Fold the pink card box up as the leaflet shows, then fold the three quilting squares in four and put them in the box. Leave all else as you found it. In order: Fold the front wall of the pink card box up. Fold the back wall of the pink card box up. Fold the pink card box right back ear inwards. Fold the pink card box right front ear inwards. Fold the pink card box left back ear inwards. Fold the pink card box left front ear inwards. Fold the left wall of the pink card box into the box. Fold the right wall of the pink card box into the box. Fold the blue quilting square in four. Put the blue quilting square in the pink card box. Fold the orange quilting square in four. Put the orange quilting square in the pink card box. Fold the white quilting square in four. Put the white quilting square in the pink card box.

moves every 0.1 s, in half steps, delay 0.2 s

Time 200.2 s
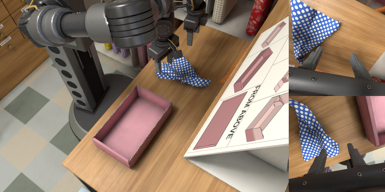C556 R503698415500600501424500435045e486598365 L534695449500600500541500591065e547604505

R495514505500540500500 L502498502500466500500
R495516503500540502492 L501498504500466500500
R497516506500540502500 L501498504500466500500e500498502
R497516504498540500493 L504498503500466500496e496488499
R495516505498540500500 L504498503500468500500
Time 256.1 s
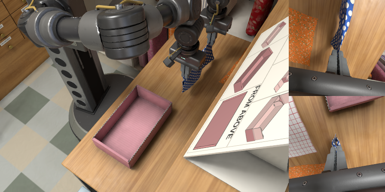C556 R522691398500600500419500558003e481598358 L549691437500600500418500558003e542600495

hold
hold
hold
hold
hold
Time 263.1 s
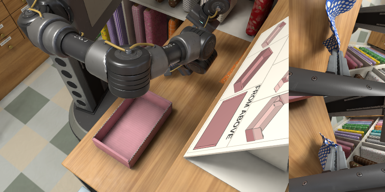C556 R505690418453566559445426539003e481620348 L530691448463590520426458552003e541602492

hold
hold
hold
hold
hold
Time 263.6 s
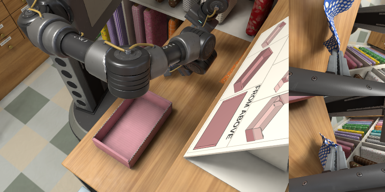C556 R505690418453566559445426539003e481620348 L529691448463590520426458552003e541601492

hold
hold
hold
hold
hold
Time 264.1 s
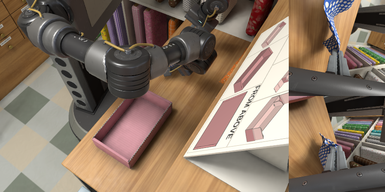C556 R505690418453566559445426539003e481620348 L529691448463590520426458552003e541601492

hold
hold
hold
hold
hold
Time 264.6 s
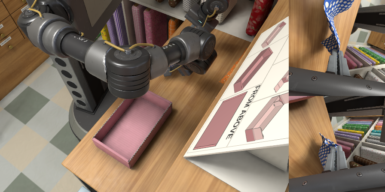C556 R505690418453566559445426539003e481620348 L529691448463590520426458552003e541601492

hold
R494504497492496497500 L497502504498502498500
R489508494485492494500 L495506507499502494500
R483510491475490488500 L492508513499502492500
R479512491472488488500 L492510515499502492500
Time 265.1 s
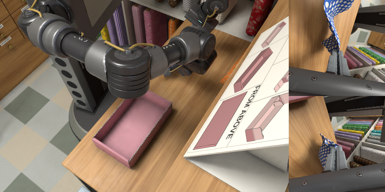C556 R504691417453569555443429541003e481618349 L529692449464591520426459553003e542601493

R479512489472488486500 L490512513499502492500
R482514487474488486500 L492514511499502492500
R487514490478490487500 L494514511499500492500
R493514493481492489500 L497516508
R501516494487496492500 L504520503500500498500
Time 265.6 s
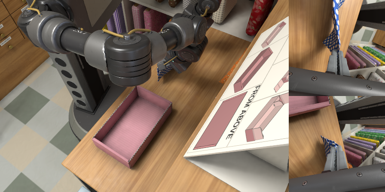C556 R499694414458584534432446549003e482611352 L527695452471594520424465554003e543602496

R507520491491498495500 L510524498
R516528486495500495500 L518526489502502502500
R523532483497500495500 L521530483502500502500
R525534482499500496500 L523532481504500503500
R525530482499500496500e509508509 L525532482502500502500
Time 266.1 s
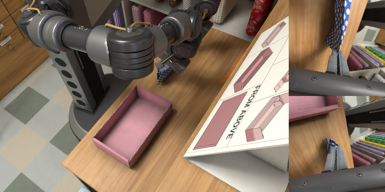C556 R502700412461588527428453551003e484612355 L529700451471593521424464554003e543606493

R525528483497500495500 L525528482502500502500
R525528483495500493500 L523528483502500502500
R522528485495500493500 L525528483504500503500
R523528483497500493500 L523528483
R523526483 L523526483502500502500
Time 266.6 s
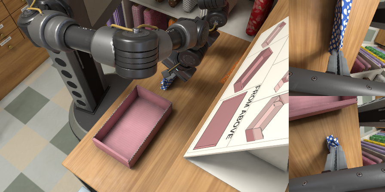C556 R508707408465590525427457552003e486615357 L535708446468592523425461554003e541612485

R523526483498500498500 L522524485
R520524487498500498500 L520524487500500502500
R520524489 L520524487
R518522487 L518522487
R518522487 L518522487
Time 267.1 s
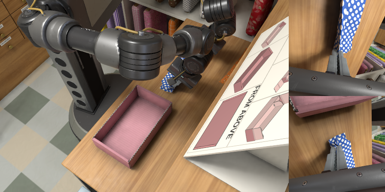C556 R512713404466591524426459553003e488618358 L540713443467591523426459553003e539618478

R516520486 L518520489
R516518490 L516520488
R513516492 L514516490
R511512494 L511512492
R507508495
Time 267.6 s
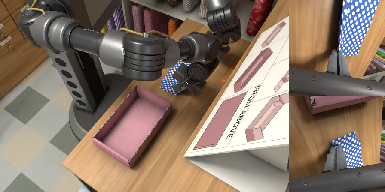C556 R517718401467591524426459553003e490622361 L545718440467591523426459553003e536624472

hold
hold
hold
L500500500
R500500500500500500510 L500500500500500500510
R500498500500500500506 L500500500500500500506
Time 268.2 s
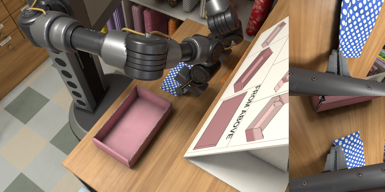C556 R518719401467591524426459553003e491622361 L545719439467592523426460553003e535625471

R500498500498500500512 L500498500500500500512
R500498500
R500496500500500500507 L500496500500500500507
R500494500 L498496502
R500490500500500498500 L500490500
R502484498498500498500 L502484500498500498500
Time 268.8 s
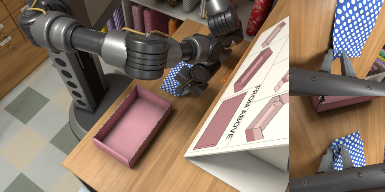C556 R518718401467591524426459553020e491622361 L545719439467592523426460553020e535624471

R507476497495500495503 L506476499497500493503
R509470495493500493500 L509470497494500489500
R511468496494500489500 L510468498492500489500
R509470495494500489500 L512470498492500489500
R508478499493500491504 L512476498492502489503
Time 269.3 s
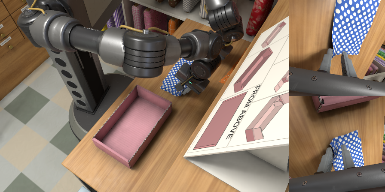C556 R519713400470593521424464554023e489617360 L547714439472594521424465554023e537619476

R504486503495498491500 L512484498491504491500
R503492505497494491503e497482504 L514488498489508492500
R501494506497488491500 L518490501489512492500
R501494508497484491504 L520490501489518492504
R498494512499482492500 L522492503489522492500
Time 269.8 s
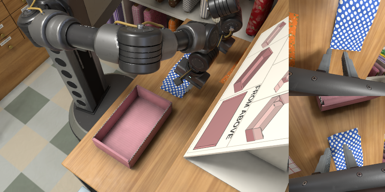C556 R520709400478596517420472554030e488612360 L550709438480597514423475559026e540613482

R498496514500478490504 L522492503489526492500
R496496514501474490500 L522494503489528490500
R496496516501472490504 L524494504489532490504
R495494518501470490500 L524494504489534492500
R495496518500468490505 L524494504489536492500
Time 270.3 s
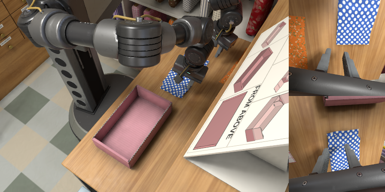C556 R520708403483598512409480536042e488610361 L556708439490599508438488577034e542609486

R495496518500466490500 L524494504489536492500e511496524
R495498518499466492505 L522494503491536493504e511500522
R497498518501466492500 L522496503493534493500e511504522
R497498518501466492504 L520498501493534493500
R497498518501468492500 L518498501495532491500
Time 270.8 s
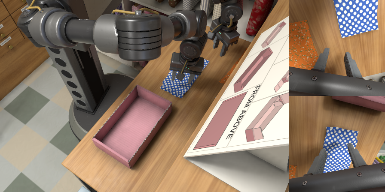C556 R519707407488599508401487510052e489607364 L561706440497600502463497593038e544608492

R497498518501470492504 L518496499495530491505
R500500516501470494500 L514496498497528491500e505504509
R500500516501470496505 L516498498497528491504e507508509
R502500516501472496500 L515498496499528492500
R502500516501472496504 L514498498499528492504
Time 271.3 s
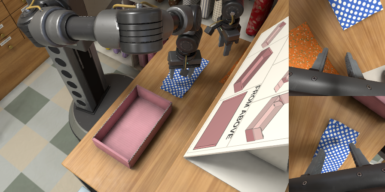C556 R519707411491599506401492487064e490605367 L565706439503600498485502599047e545608494

R504500515499472496500e507488523 L513498496497530491500
R504500517499470496505 L513498496498530490504e503498509
R505500519499470496500 L515498496500530490500
R505500519501470496504 L514498498500530490504
R506500517499470496500 L515498496499530492500e505504509
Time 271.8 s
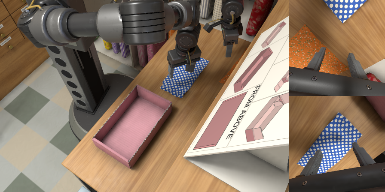C556 R519707415493600504407495463073e491603373 L568705439510599495510504599055e545607495

R506500517499470496505 L513498496499530492505e508510513
R507502519499470496500 L513498496499530492500
R509502520499470496504 L513498496499528492503
R508500517499470496500 L511498496499528492500
R506500517499472496504 L511498494499526492504
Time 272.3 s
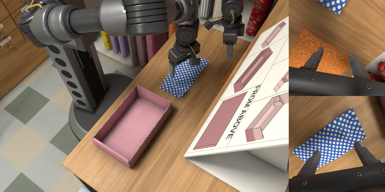C556 R521708420496600502421498439086e493602378 L572705438516598491536502593067e546608497

R506500517501474496500 L509498495499524492500
R506500515501478496500 L509498497499522492503
R506500513498480498500 L509498497499520494500
R504500511498482498505 L507500497499518496500e504502511
R504502511498484498500 L507500497499516496500
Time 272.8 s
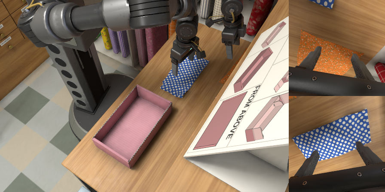C556 R523708424499600501435500424090e494601382 L574705437520597487554500584074e546606498

R503500507500488498500 L504500499499512496500
R501500504
hold
hold
hold
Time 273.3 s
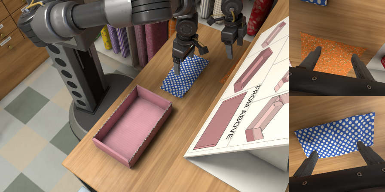C556 R523708425500600500442500419095e495601384 L575705436521597485561499579074e546607499

R502510498
R504518499500500500497
R507528497
R509530497e509518507
R509532497
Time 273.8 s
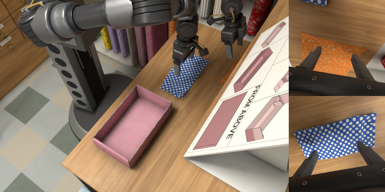C556 R524711425500600500442500419094e496603384 L575705436521597485561499579074e546607499

R509530497
R507528497
R504526499
R502520498
R500518500
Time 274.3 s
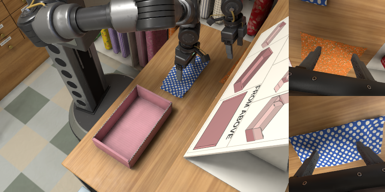C556 R526718424500600500442500419092e498608385 L575705436521597485561499579074e546607499

R500514500
R500514500
R500510500
R500508500
R500506500
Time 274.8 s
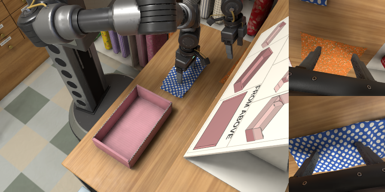C556 R526722424500600500442500419092e499611385 L575705436521597485561499579074e546607499

hold
R500506500500500500493
hold
hold
R498506500
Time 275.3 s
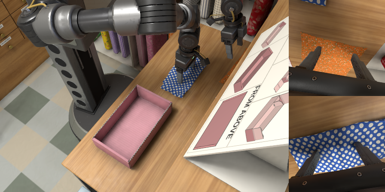C556 R526722424500600500442500419086e499611385 L575705436521597485561499579074e546607499

R498506500500500500494
R500506500
hold
hold
R500506500500500500493
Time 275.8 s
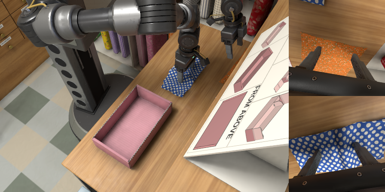C556 R526722424500600500442500419080e499611386 L575705436521597485561499579074e546607499

hold
hold
R498506500
R498506500500500500494
hold
R500506498500500500493
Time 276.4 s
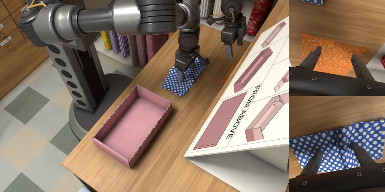C556 R526722424500600500442500419068e499611386 L575705436521597485561499579074e546607499

hold
R500506500
hold
R500506500500500500494
hold
R500506498500500500493
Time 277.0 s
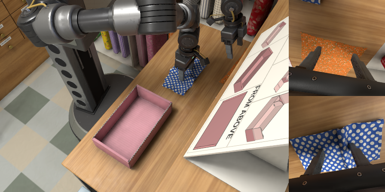C556 R526722424500600500442500419056e499611386 L575705436521597485561499579074e546607499

hold
R498506500
hold
R498506500502500502494
R500506500
hold
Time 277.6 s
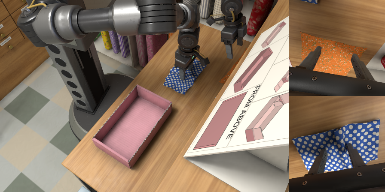C556 R526722424500600500442500419043e499611385 L575705436521597485561499579074e546607499

hold
R500506498500500500493
R500506500
hold
hold
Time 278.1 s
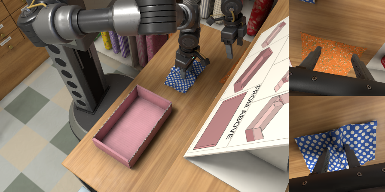C556 R526722424500600500442500419037e499611385 L575704436521597485561499579074e546607499

R498506500500500500494
hold
R500506498
hold
R500506498500500500493
hold
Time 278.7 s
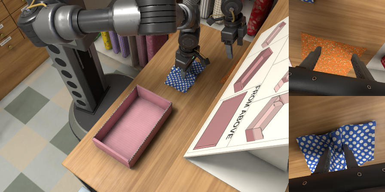C556 R526721424500600500442500419031e499611385 L575704436521597485561499579074e546607499

R498506500
hold
R498506500500500500493
hold
R500506500500500500494
hold
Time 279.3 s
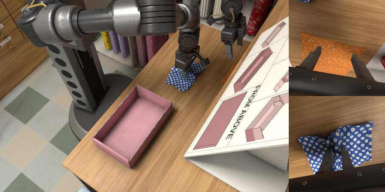C556 R526722424500600500442500419018e499611385 L575705436521597485561499579074e546607499

R498506500500500500494
R500506500
R500506500500500502495
R498506500500500502495
R498508500500500500495
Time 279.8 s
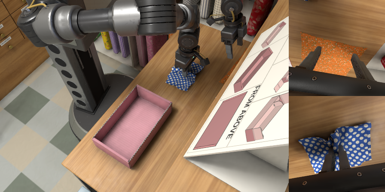C556 R526721424500600500441500419010e499611385 L575705436521597485561499579074e546607499

R498506500500500500500
hold
hold
R498500500
R498494500
R498486500
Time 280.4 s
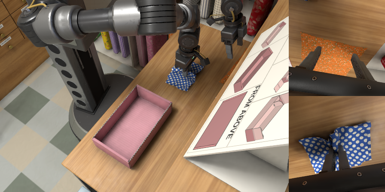C556 R526721424500600500441500419009e499611385 L575705436521597485561499579074e546607499

R500478500
R500472500
R500472500
R498472502e493474505
R500472500
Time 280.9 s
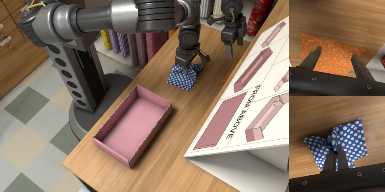C556 R526716424500600500442500419007e497607385 L575705436521597485561499579074e546607499

R500474500
R500476500
R500480500
R500484500
hold
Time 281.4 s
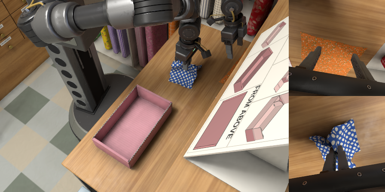C556 R526710424500600500442500419007e496602385 L575705436521597485561499579074e546607499

R500496500
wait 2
R500494500
R500486500
R498480500
R498478500
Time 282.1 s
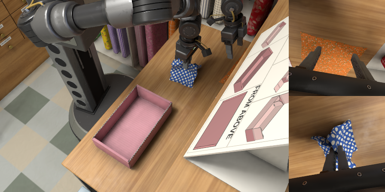C556 R526708424500600500441500419007e495601385 L575705436521597485561499579074e546607499

R500478500
R502476500
R500476500
R498478500
R498482500
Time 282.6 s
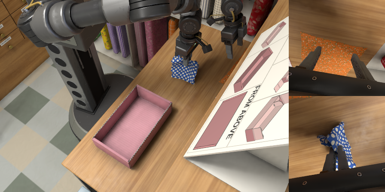C556 R526703424500600500441500419007e493597384 L575705436521597485561499579074e546607499

R500484500
hold
hold
hold
hold
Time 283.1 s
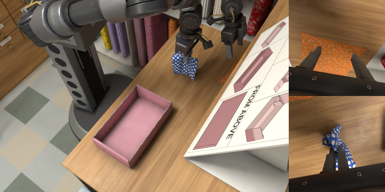C556 R526700424500600500441500419007e492595384 L575705436521597485561499579074e546607499

hold
hold
hold
hold
hold
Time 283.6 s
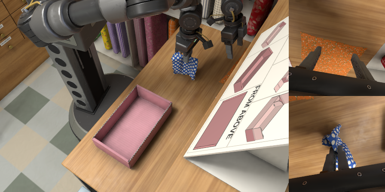C556 R526700424500600500441500419007e492595384 L575705436521597485561499579074e546607499

hold
hold
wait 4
R496490497
R491480493
R488470488
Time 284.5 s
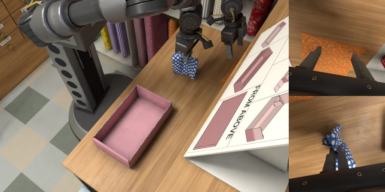C556 R526700424500600500441500419007e492595384 L575705436521597485561499579074e546607499

R486466486
R488462486
R486462486e477466489
R484462485
R480464483
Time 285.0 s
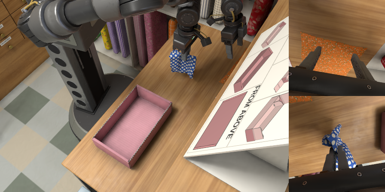C556 R523692421500600500441500419007e488588380 L575705436521597485561499579074e546607499

R480468483
R481472481
R481476479
R479478477
R475480476
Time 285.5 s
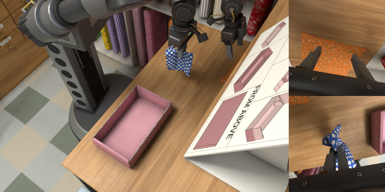C556 R519684417500600500441500419007e482582375 L575705436521597485561499579074e546607499

R474480474
R472482472
R470482469
R471484467
R469486467e466484473
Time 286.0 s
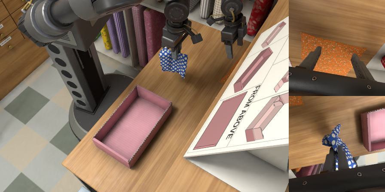C556 R513680411500600500441500419007e475579369 L575705436521597485561499579074e546607499

R469488467
R467488467
R469492467
R469494467
R469500467
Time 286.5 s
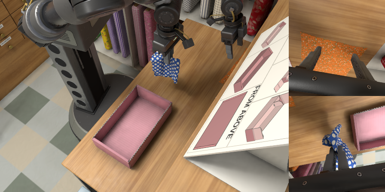C556 R504676402500600500441500419007e467576361 L575705436521597485561499579074e546607499

R469502467
R469504465
R469506463
R467508461e468502469
R467508461e468502471
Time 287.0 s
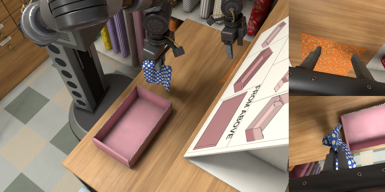C556 R498677395500600500442500419007e460576353 L575705436521597485561499579074e546607499

R469508463
R471510463e471520461
R475510466e474530458
R476510468e476528460
R480506475
